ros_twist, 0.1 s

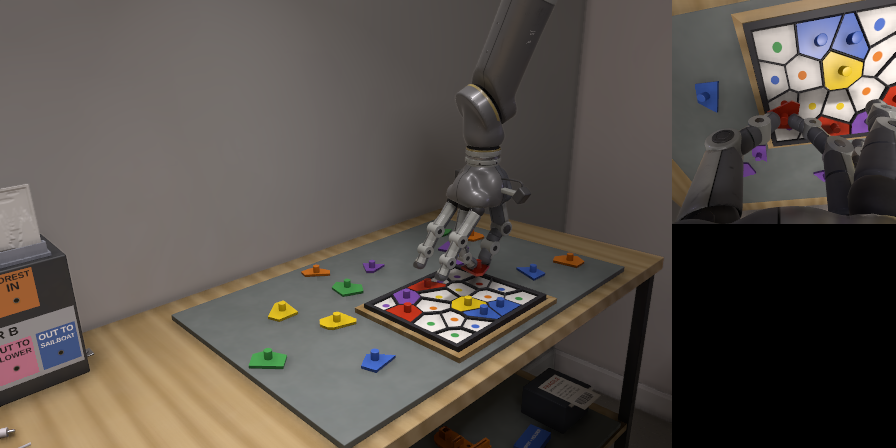R 531 -149 78, 1 0 -100, 40 92 0, 9, tips 0 -17 176, 30 110 168, 0 15 178, -30 111 167. Base. Camera 136 787 487, 58 -75 -32, -80 -60 -4

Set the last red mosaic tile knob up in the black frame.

twist: {linear: {x: -0.014, y: 0.002, z: -0.058}, angular: {x: -0.01, y: -0.03, z: 0.21}}
gripper: {position: 0.000}
thumb: {thumb_x: 0.000, thumb_y: 0.000, thumb_z: 0.000}
index: {index_x: 0.000, index_y: 0.000, index_z: 0.000}
middle: {middle_x: 0.000, middle_y: 0.000, middle_z: 0.000}
ring: {ring_x: 0.000, ring_y: 0.000, ring_z: 0.000}
cmd_vel: {linear: {x: 0.000, y: 0.000}, angular: {z: 0.00}}
